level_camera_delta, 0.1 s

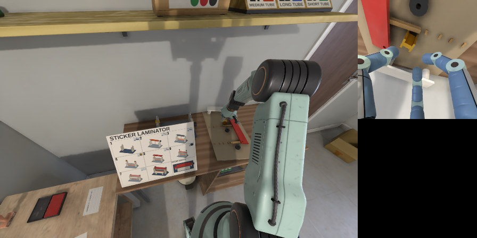R 327 615 603, 6 94 35, -99 0 16, 35, tips 0 -42 147, 15 9 147, -15 9 147. Base. Camera 715, 0 72 69, 100 0 0

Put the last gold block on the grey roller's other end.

R511520505500501500499i500500500m500500500 B500500500
